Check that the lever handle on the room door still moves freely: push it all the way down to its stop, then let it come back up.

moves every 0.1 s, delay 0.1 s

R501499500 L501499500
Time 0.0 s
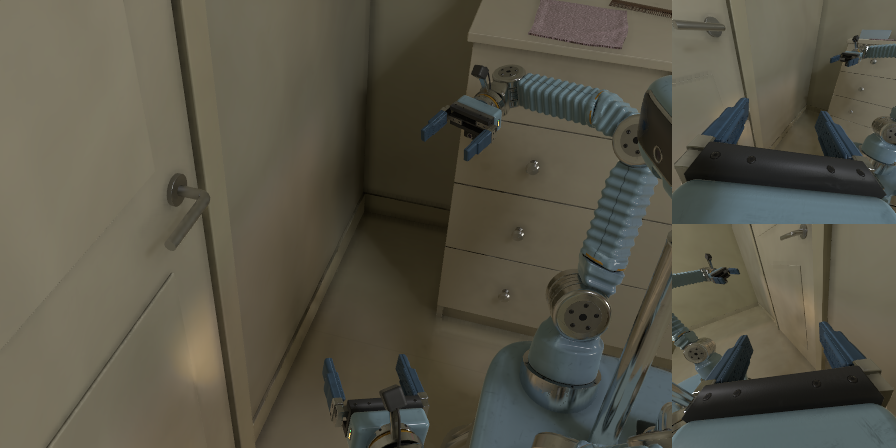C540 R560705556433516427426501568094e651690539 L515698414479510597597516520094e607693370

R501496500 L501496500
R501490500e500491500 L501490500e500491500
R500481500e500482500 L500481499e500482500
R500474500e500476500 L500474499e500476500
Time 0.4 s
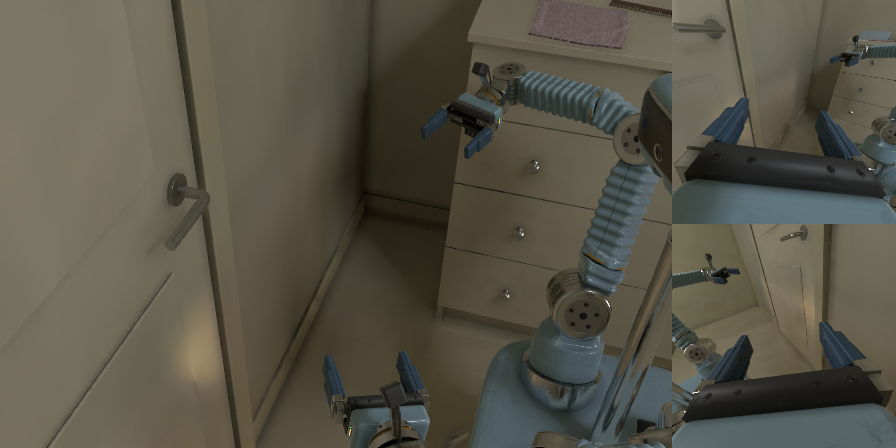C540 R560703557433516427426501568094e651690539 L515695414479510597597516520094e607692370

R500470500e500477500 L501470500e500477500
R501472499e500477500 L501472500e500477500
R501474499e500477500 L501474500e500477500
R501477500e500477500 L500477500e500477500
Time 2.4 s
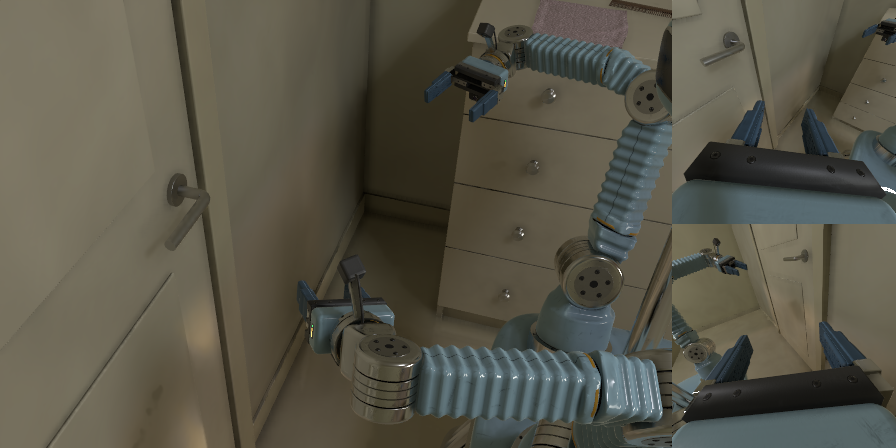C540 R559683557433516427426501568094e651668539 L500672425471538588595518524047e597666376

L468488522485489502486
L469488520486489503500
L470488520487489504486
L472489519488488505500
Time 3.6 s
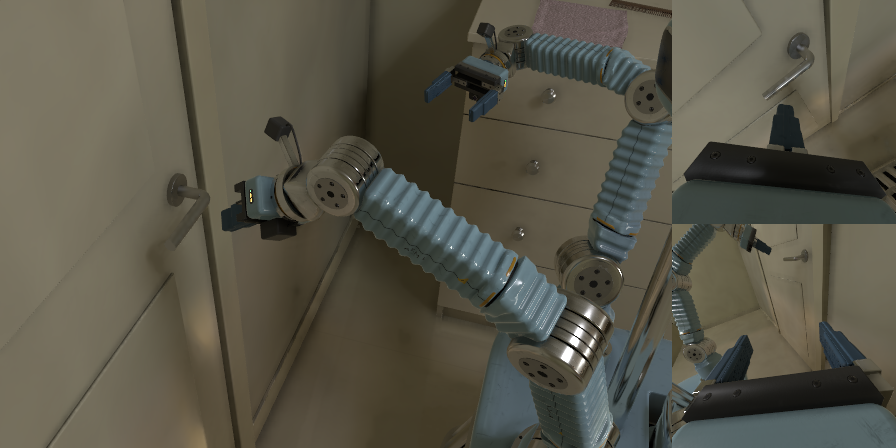C540 R559683557433516427426501568094e651668539 L467661446430562536571552548000e572664395

L487493507493491507500
L492495503495494505500
L497497501
hold
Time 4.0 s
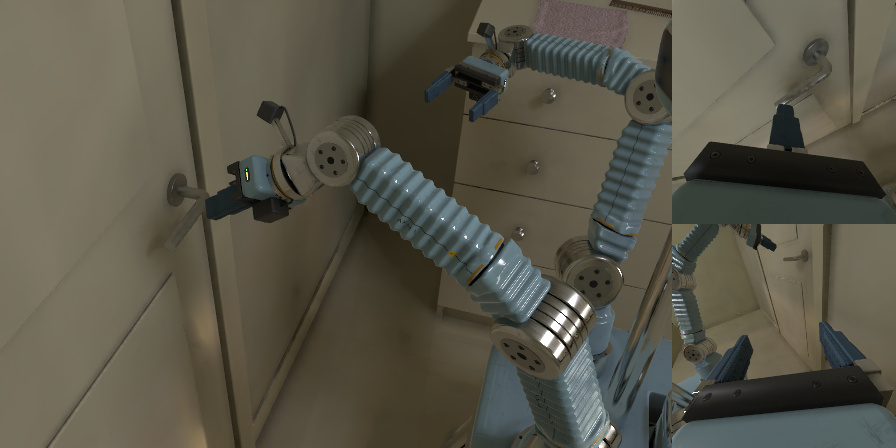C540 R559683557433516427426501568094e651668539 L462659449423559523561561550000e568664400

hold
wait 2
L501498498
R501498499
hold
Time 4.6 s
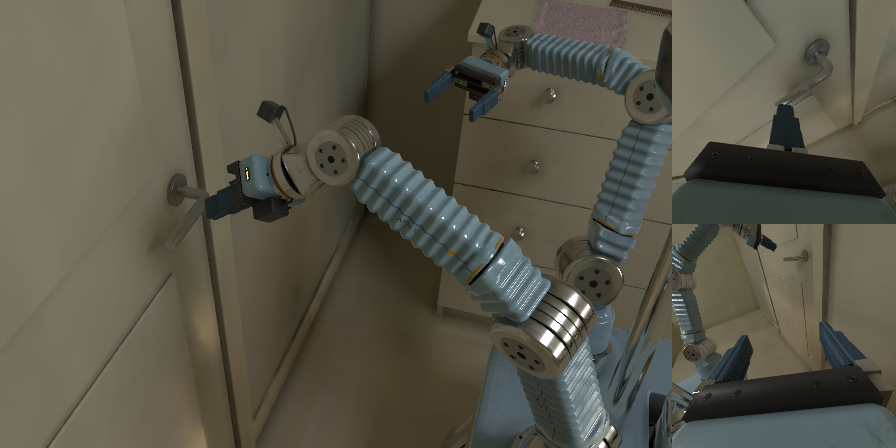C540 R559683557433516427426501568094e651668539 L462659448422559523561561550000e568664401

L501498499
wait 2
L483501505
L466504510
L456512513
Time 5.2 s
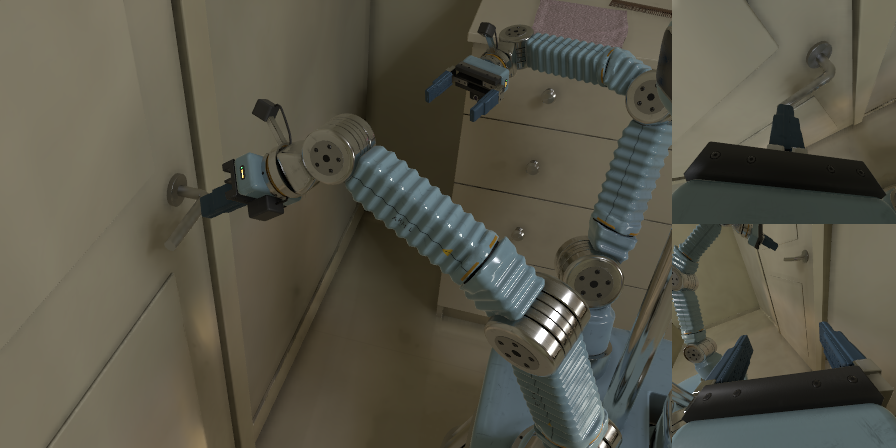C540 R560683557433516427426501568094e651668539 L458659449422559523561561550000e566665402

L460516511
L471519508
L482519505
L492516501
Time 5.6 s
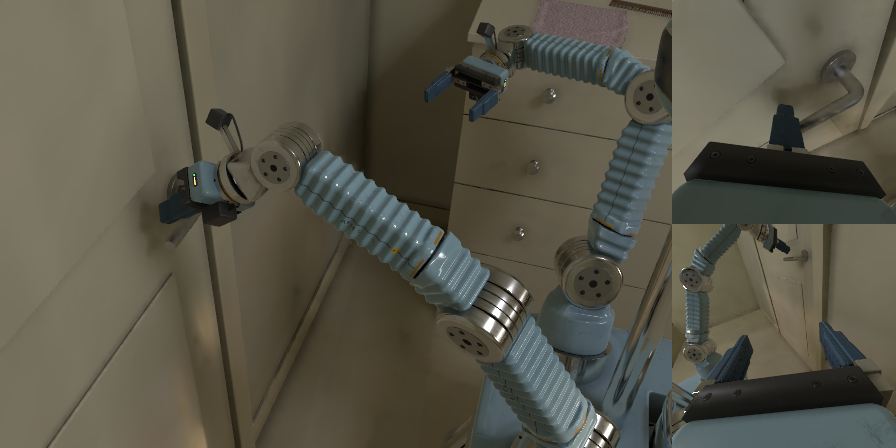C540 R559683557433516427426501568094e651668539 L443667454423559523561561550000e553670411

L497514499
L500514498
L501516498
L501519498
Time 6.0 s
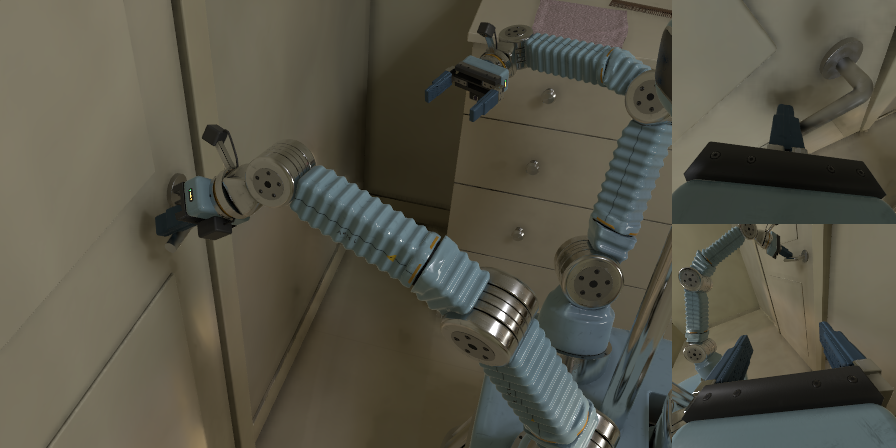C540 R560683557433516427426501568094e651668539 L442672454422558523561561550000e554670409

L502519498
L503520499
L504520500
L505520501
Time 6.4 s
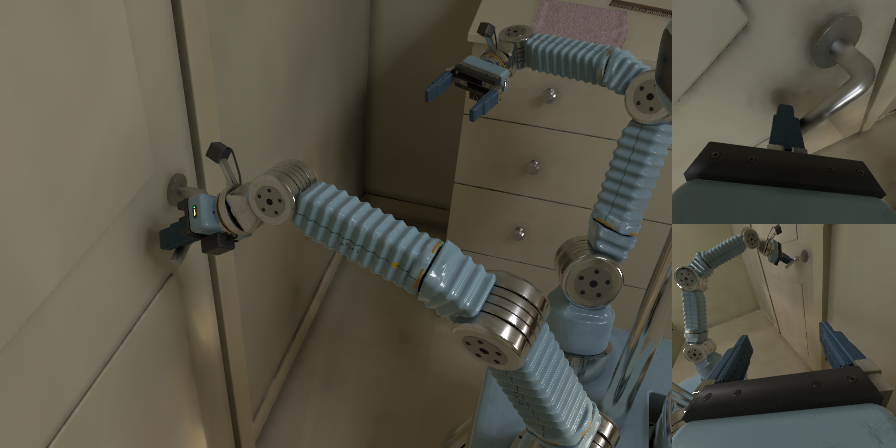C540 R559683557433516427426501568094e651668539 L443680455422558524560562550000e558668406

L506520502
L506517502
L506514501
hold
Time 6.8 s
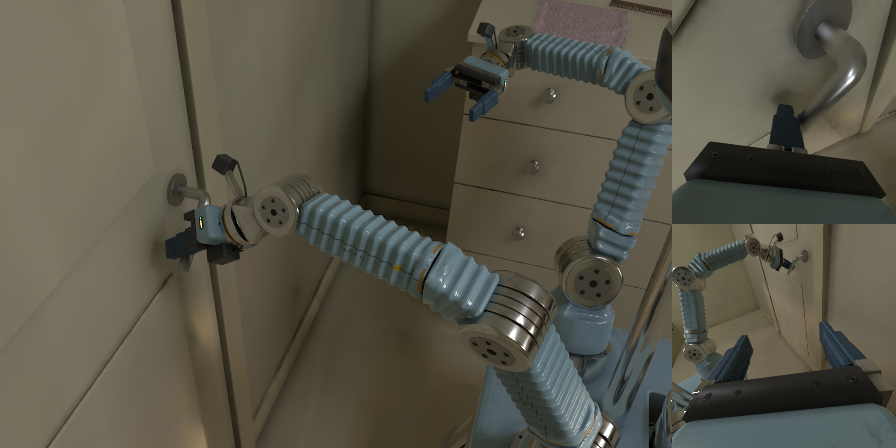C540 R559683557433516427426501568094e651668539 L444685457421557524560562551000e559667405

hold
hold
L502501496
L500495494
L499488492
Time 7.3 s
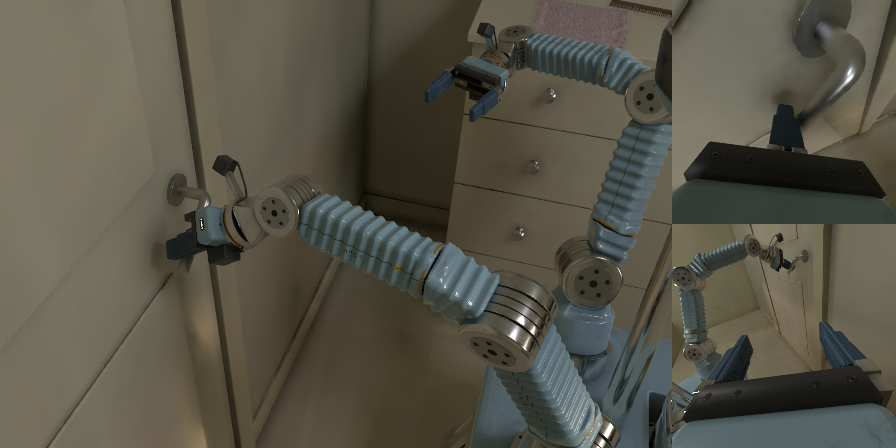C540 R560683557433516427426501568094e651668539 L443684456422557523560562551000e559668405

L498486493
L498485494
L499484496
L499483498
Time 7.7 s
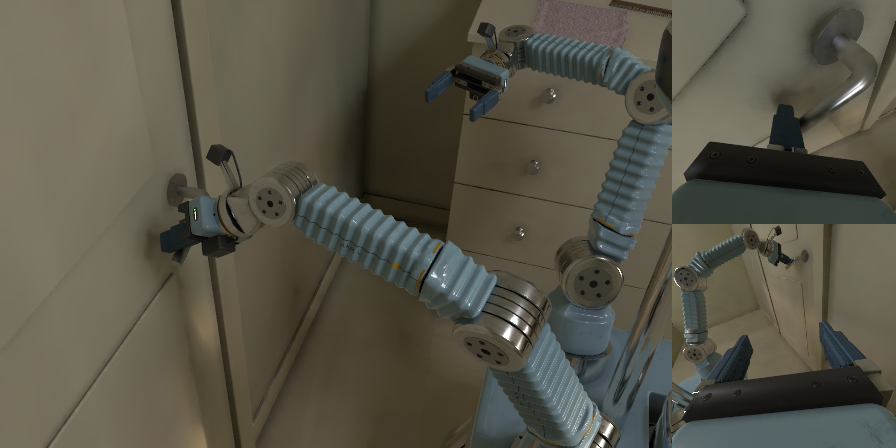C540 R560683557433516427426501568094e651668539 L443678454422558523561561550000e557668407

L499483500
L500482502
L501483503
L503482502
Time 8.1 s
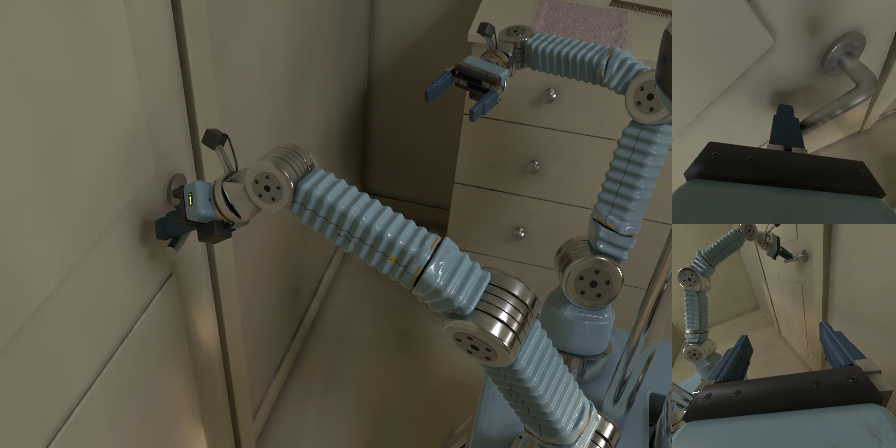C540 R559683557433516427426501568094e651668539 L442671454422559523561561550000e554670410

L505483500500500500510
L512480496
L520479493500500500540
L533479489501500500540
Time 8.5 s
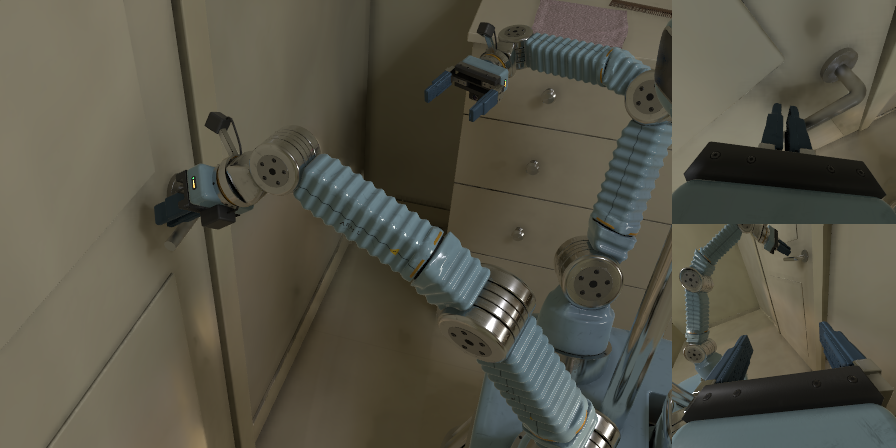C540 R559683557433516427426501568094e651668539 L445665453422559523561561550016e554670411

L542483486501500500540
L549486484500500500540
L550491484500500500540
L545495485500500499527
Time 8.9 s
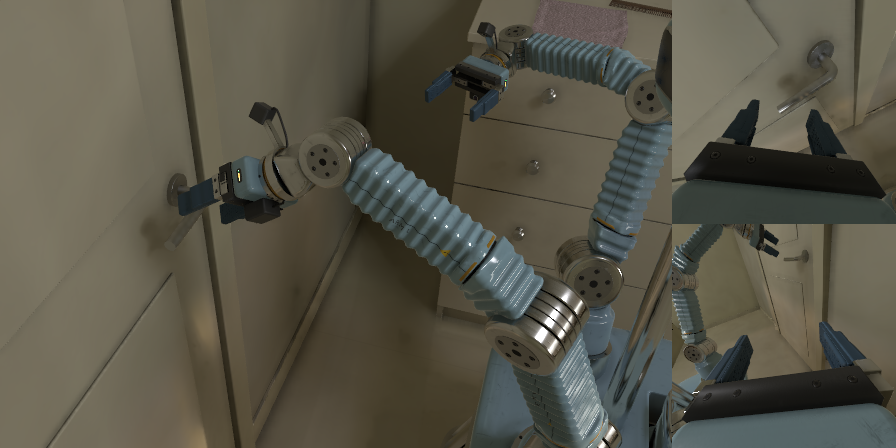C540 R560683557433516427426501568094e651668539 L464659447422558523560562551081e571664399

L538497487
L523499492
hold
L501499499
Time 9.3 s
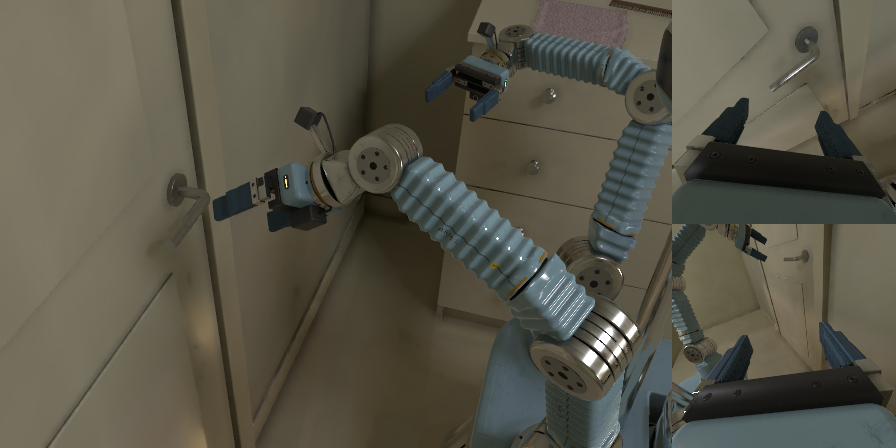C540 R559683557433516427426501568094e651668539 L474659444422559523561561551094e578663392

hold
hold
hold
hold
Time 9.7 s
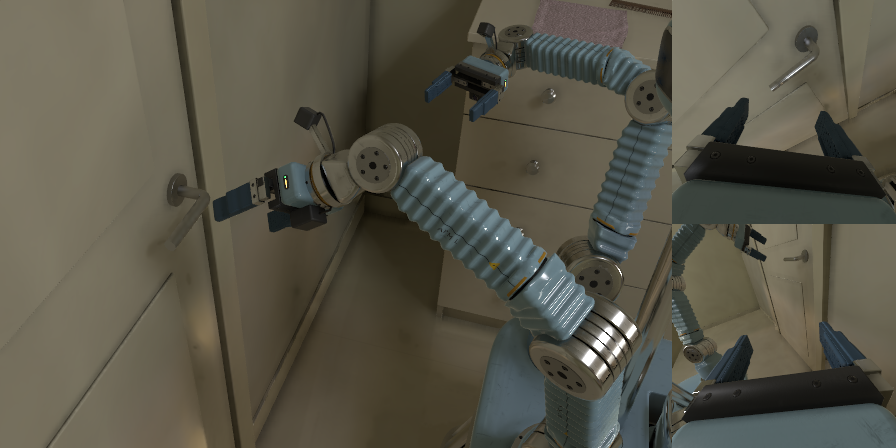C540 R559683557433516427426501568094e651668539 L474659444423559523561561550094e578663392

hold
hold
hold
hold
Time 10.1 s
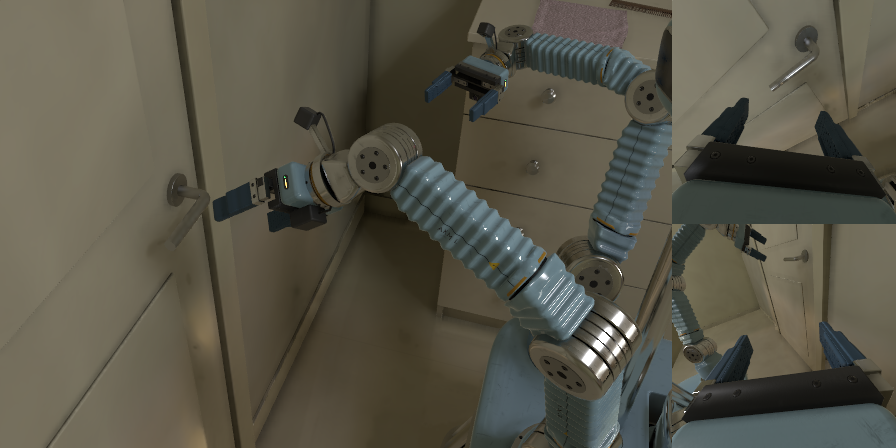C540 R559683557433516427426501568094e651668539 L474659444423559523561561550094e578663392

hold
hold
hold
hold
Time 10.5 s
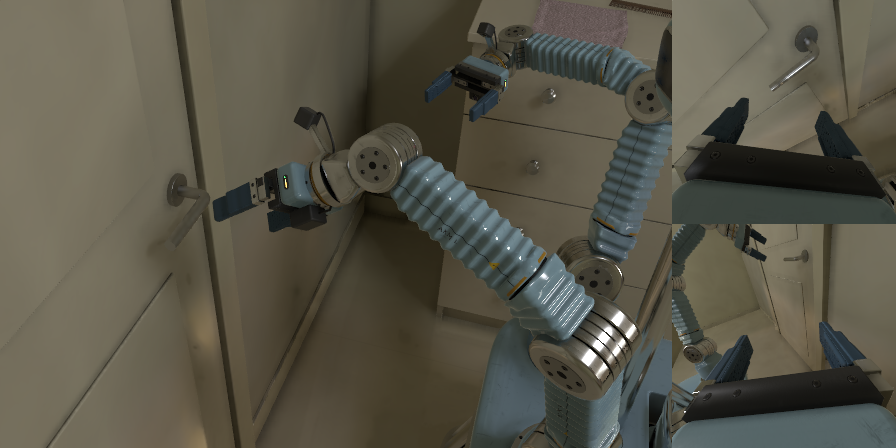C540 R559683557433516427426501568094e651668539 L474659444423559523561561550094e578663392

done
